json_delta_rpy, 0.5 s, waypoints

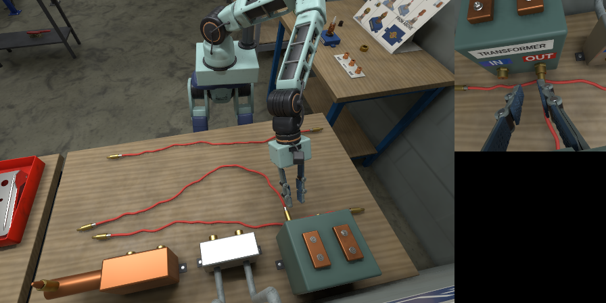R 668 187 966, 54 15 -83, 27 -96 1, 28. Base. Camera 925 -18 1592, -57 3 -82, 7 100 -2

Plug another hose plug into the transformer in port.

{"arm": {"position": {"x": -2.8, "y": 81.1, "z": 11.1}, "rotation": {"roll": -2.5, "pitch": -1.3, "yaw": 33.8}}}
